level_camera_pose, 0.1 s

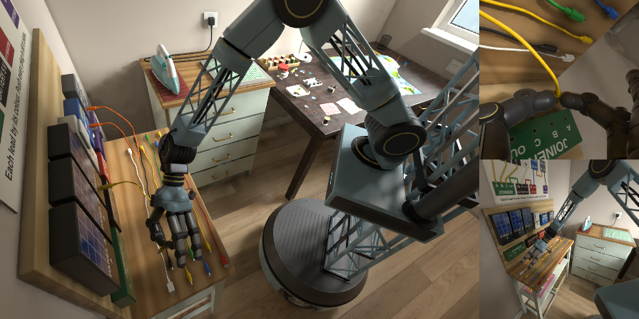R -145 682 256, -7 68 -73, 81 -39 -44, 4, tips 0 -16 158, 30 97 176, 0 11 161, -30 95 176. Base. Camera 1519, 8 75 66, 99 -10 0
R464670314493568427581461456004t500500500i500500500m500500500r500500500 B500500500

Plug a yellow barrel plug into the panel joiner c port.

R463669313489565425572453449000t500514491m500478485
